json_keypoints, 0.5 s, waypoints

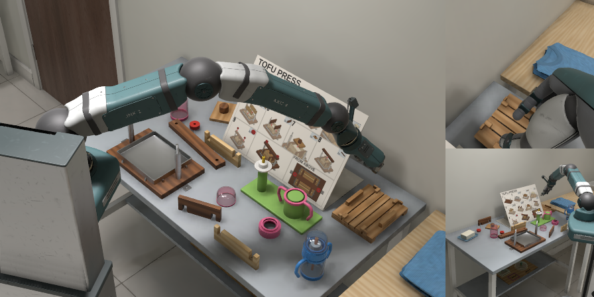R 408 -694 971, 54 3 -84, -34 -91 -25, 13, tips 15 27 125, 15 66 126, 6 44 74. Base. Camera -971 -631 2137, 74 18 -65, 24 -97 1
{"arm": {"points": [342.5, -698.2, 1072.2, 413.0, -679.6, 975.5, 402.1, -709.2, 967.3], "thumb": [15.1, 27.2, 124.7], "index": [15.3, 66.2, 125.6], "middle": [6.2, 43.5, 74.2]}, "base": [0.0, 0.0, 0.000]}

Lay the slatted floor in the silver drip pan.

{"arm": {"points": [341.2, -699.7, 980.1, 412.2, -681.5, 883.7, 401.2, -711.3, 875.6], "thumb": [15.0, 27.4, 124.7], "index": [15.2, 66.5, 125.6], "middle": [6.1, 44.2, 74.3]}}
